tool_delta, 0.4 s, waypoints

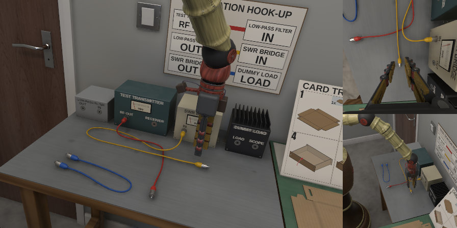R 132 420 620, 0 100 0, 28 0 96, 30. Camera 495, 5 46 88, 99 -11 0

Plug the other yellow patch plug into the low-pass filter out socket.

R498497552500497500495
